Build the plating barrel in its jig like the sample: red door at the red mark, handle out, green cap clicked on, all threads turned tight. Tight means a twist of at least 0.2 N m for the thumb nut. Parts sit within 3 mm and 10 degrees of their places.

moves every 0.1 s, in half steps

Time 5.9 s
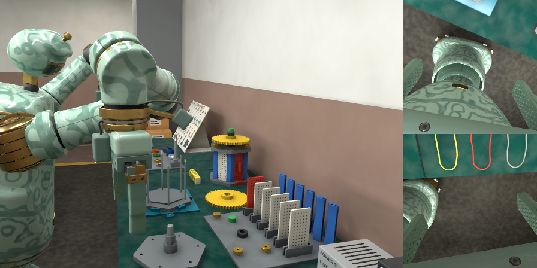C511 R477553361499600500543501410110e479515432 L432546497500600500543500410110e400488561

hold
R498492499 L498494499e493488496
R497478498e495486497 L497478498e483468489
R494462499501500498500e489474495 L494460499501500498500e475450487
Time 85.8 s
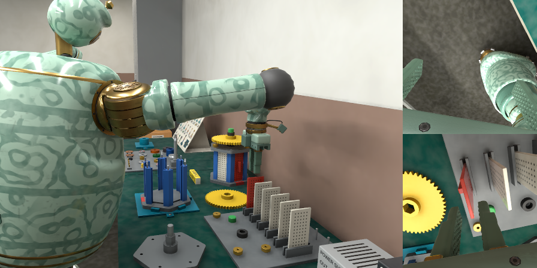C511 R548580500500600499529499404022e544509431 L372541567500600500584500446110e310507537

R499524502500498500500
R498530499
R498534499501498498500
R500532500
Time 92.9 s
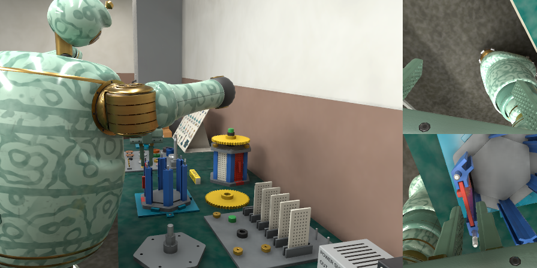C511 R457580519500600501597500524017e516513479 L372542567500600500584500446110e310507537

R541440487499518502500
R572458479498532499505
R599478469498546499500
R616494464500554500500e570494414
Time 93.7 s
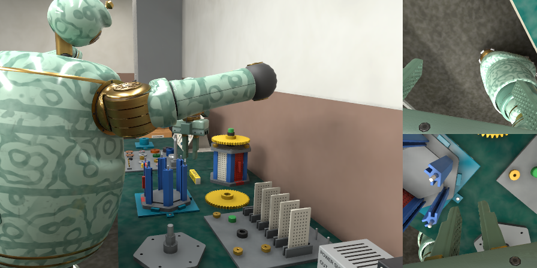C511 R499571505499600501591501459022e539505446 L372541567500600500584500446110e310507537

R628514459498558499500e532514407
R628516459498558499500
R627516461498558499500
R628514459499558497500
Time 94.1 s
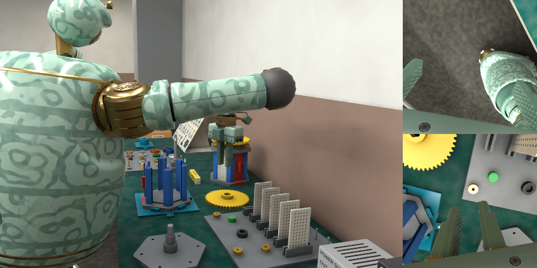C511 R527575496499600501565501424022e544509427 L372542567500600500584500446110e310508537

R626514460499558497500
R611520465498550499500
R581526475498536499500
R547522484499522497500
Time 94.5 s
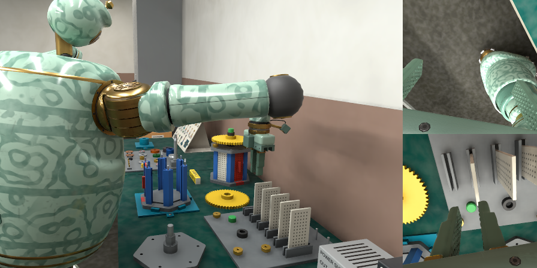C511 R549579489499600500534500406022e545512418 L372541567500600500584500446110e310507537

R521510492
R504502498501502498500
R500500500
hold
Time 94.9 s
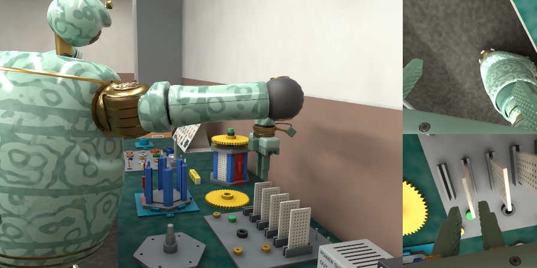C511 R552580488500600500529500404022e545513417 L372541567500600500584500446110e310507537

R500506500
R498516499
R499526497
R498532499
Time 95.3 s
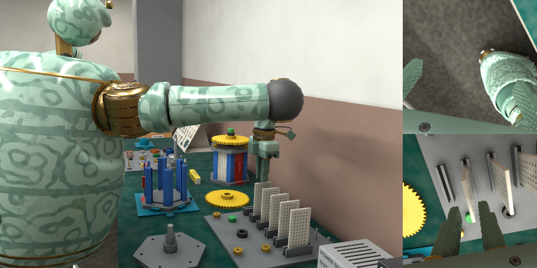C511 R552584487500600500529500404022e545514417 L372541567500600500584500446110e310507537

R500532500
R500530500
R499520497
R498508499
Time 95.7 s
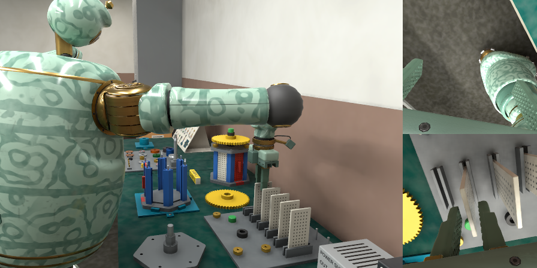C511 R552590487500600500530500404022e546517418 L372541567500600500584500446110e310507537

hold
hold
R501498498500500500478
hold
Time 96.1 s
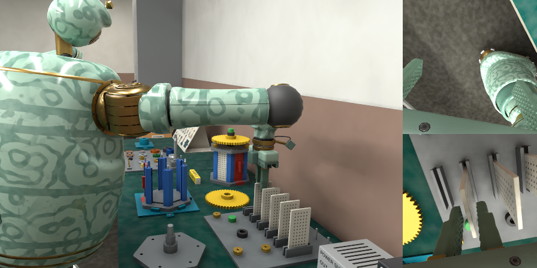C511 R552590487500600500530500404005e546517418 L372541567500600500584500446110e310507537

hold
R498500499
hold
hold
R500490500
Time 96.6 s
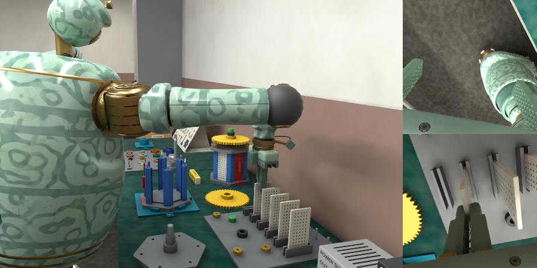C511 R552590487500600500530500404004e546517418 L372541567500600500584500446110e310507537

R500476500
R500456500
R498436499
R500420500
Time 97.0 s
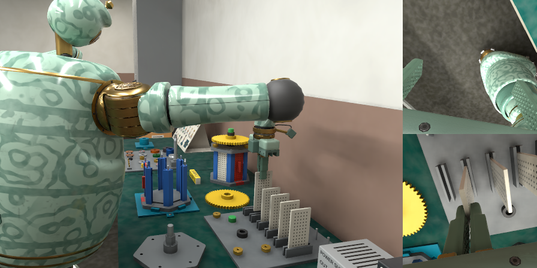C511 R552579487500600501530501404004e545514417 L372541567500600500584500446110e310507537

R500410500
R496406502500498500500
R490410505500494500500
R473422516498482499500
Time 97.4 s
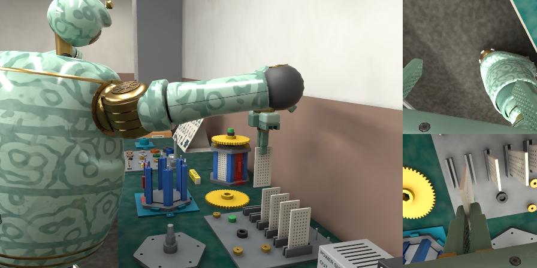C511 R550560488500600501533501406004e544507416 L372541567500600500584500446110e310507537

R454434528498468499500e491458530
R430450541500452500500e491464546
R411462553499440502500
R397472561499432502500
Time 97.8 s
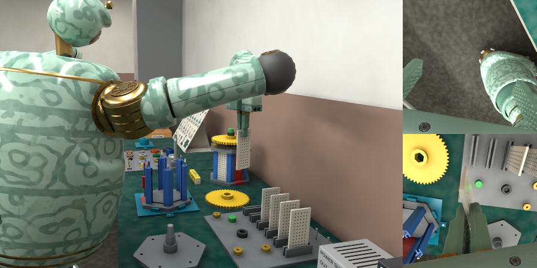C511 R534549499500600500567500426004e542499426 L372541567500600500584500446110e310508537

R392476565500426500500
R389480565502424501500
R389480565501426503500
R389482565501426503500
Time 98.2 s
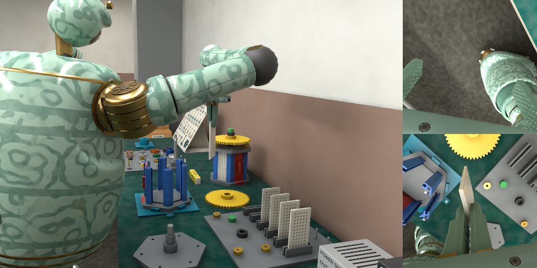C511 R510545514499600500597501474004e537496445 L372541567500600500584500446110e310507537

R389486565502426501500
R397494561502430501500
R412504551502440501500
R448514531502464501500
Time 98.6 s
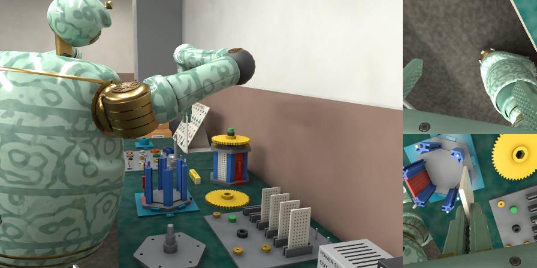C511 R489544526499600500597501522004e527496464 L372542567500600500584500446110e310507537

R478520512502486501500
R496514502502496501500
R500504500
hold
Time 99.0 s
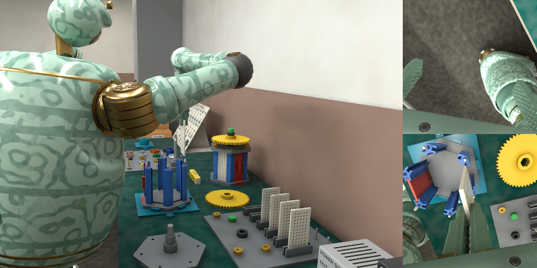C511 R488547527499600501597501526004e525499466 L372541567500600500584500446110e310508537

hold
R501508498
R503516499
R503522499
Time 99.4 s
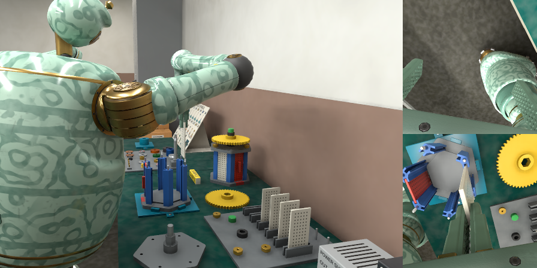C511 R488549527499600501597501525004e526500466 L372541567500600500584500446110e310508537

R500524500
R498524499
R499526497
R501536498
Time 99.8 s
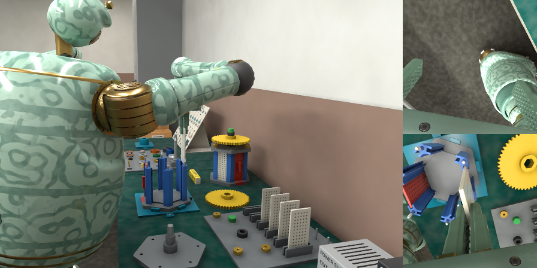C511 R488555527499600501597501525004e527504467 L372541567500600500584500446110e310508537

R500548500
R500562500
R498572499
R499574497e501556506
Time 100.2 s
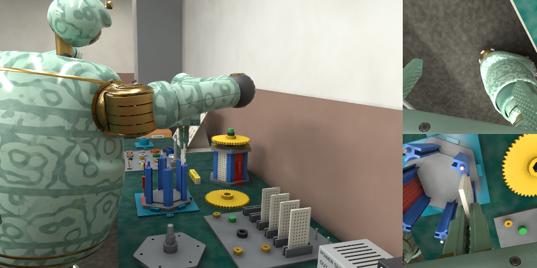C511 R488570527499600500597501525004e528512467 L372541567500600500584500446110e310508537

R501574498e500556504
R501570498e501548503
R500562500e499542502
R500544500e497532501
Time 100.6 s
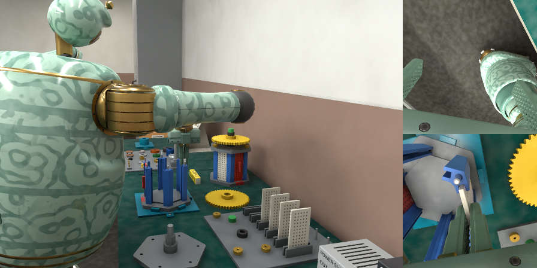C511 R489585527500600500597501525004e528523468 L372542567500600500584500446110e310508537

R499526497
R499512497
hold
hold
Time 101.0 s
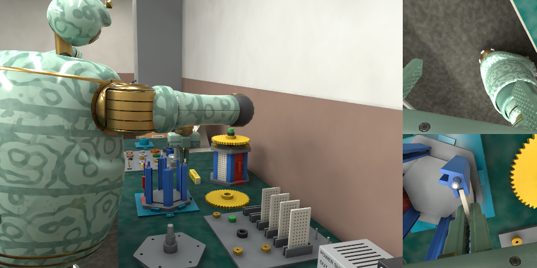C511 R489587527500600500597500525004e528526467 L372542567500600500584500446110e310507537

R498500499498500499513
hold
hold
hold
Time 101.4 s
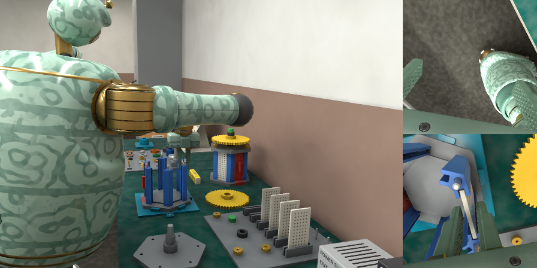C511 R488588527500600499597500525017e527525468 L372542567500600500584500446110e310507537

R501492498
R501482498
R500464500502500501500
R501440498
